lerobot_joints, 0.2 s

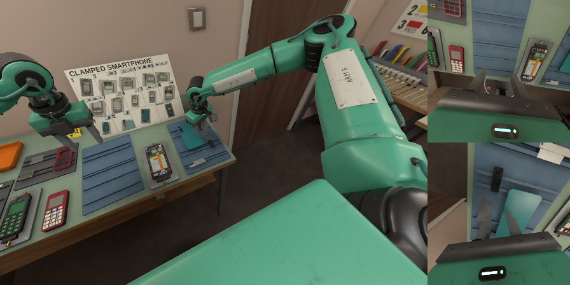R joints 109 36 -126 99 -83 61 34, 622 -207 53, 10 -1 -100, -40 91 -5, 36. L joints 95 40 -84 103 -85 98 -116, 575 169 193, 0 0 -100, 0 -100 0, 58. Torso joints 583. Base. Camera 127 -35 551, 59 -29 -75, -44 -90 0
{"right_j1.pos": 109.0, "right_j2.pos": 35.6, "right_j3.pos": -125.9, "right_j4.pos": 98.8, "right_j5.pos": -82.9, "right_j6.pos": 61.2, "right_j7.pos": 34.2, "right_grip.pos": 33, "left_j1.pos": 94.9, "left_j2.pos": 39.5, "left_j3.pos": -84.3, "left_j4.pos": 102.9, "left_j5.pos": -84.6, "left_j6.pos": 97.5, "left_j7.pos": -116.4, "left_grip.pos": 53, "t1.pos": 582.8, "forward.pos": 0.0, "left.pos": 0.0, "turn_left.pos": 0.0}

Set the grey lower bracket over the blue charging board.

{"right_j1.pos": 106.6, "right_j2.pos": 39.1, "right_j3.pos": -124.2, "right_j4.pos": 97.4, "right_j5.pos": -85.6, "right_j6.pos": 61.8, "right_j7.pos": 52.7, "right_grip.pos": 33, "left_j1.pos": 94.8, "left_j2.pos": 39.6, "left_j3.pos": -84.3, "left_j4.pos": 102.9, "left_j5.pos": -84.7, "left_j6.pos": 97.4, "left_j7.pos": -116.4, "left_grip.pos": 53, "t1.pos": 583.7, "forward.pos": 0.0, "left.pos": 0.0, "turn_left.pos": 0.0}
